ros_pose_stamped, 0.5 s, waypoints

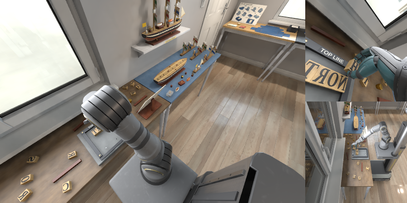R 508 16 78, 0 0 -100, 97 -24 0, 34, tips 13 16 105, 18 62 106, 3 62 105. Base. Head -48 50. Camera -9 101 698, 43 -49 -76, -75 -67 0
pose: {position: {x: 0.5082, y: 0.0157, z: 0.0777}, orientation: {x: 0.786, y: 0.618, z: 0.001, w: 0.002}}
gripper: {position: 0.0339}
thumb: {thumb_x: 0.0130, thumb_y: 0.0156, thumb_z: 0.1046}
index: {index_x: 0.0178, index_y: 0.0619, index_z: 0.1055}
middle: {middle_x: 0.0033, middle_y: 0.0623, middle_z: 0.1050}
base: {forward: 0.0000, left: 0.0000, turn_left: 0.000}
head: {pan: -0.843, tilt: 0.865}

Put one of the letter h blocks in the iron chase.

pose: {position: {x: 0.4681, y: 0.1345, z: 0.0768}, orientation: {x: 0.708, y: 0.707, z: 0.001, w: 0.000}}
gripper: {position: 0.0188}
thumb: {thumb_x: 0.0137, thumb_y: 0.0242, thumb_z: 0.1035}
index: {index_x: 0.0177, index_y: 0.0561, index_z: 0.1045}
middle: {middle_x: 0.0033, middle_y: 0.0603, middle_z: 0.1050}
head: {pan: -0.842, tilt: 0.864}
